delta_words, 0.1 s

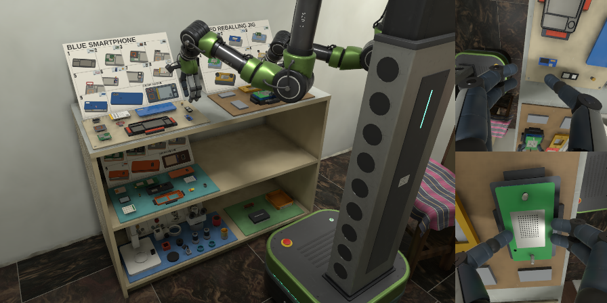R 173 565 1431, 1 100 -1, 48 -1 -88, 49, tips 0 -33 133, 12 34 134, -12 33 134. L -138 481 1195, 0 100 0, -52 1 85, 39, tips 0 28 145, 12 -28 147, -12 -28 146. Base. Camera 1365, 0 52 86, 100 0 0

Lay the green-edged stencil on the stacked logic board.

R down 7 close 3t500502500i500499500m500498499 L right 0t500500500i500500500m500500500 B500500500
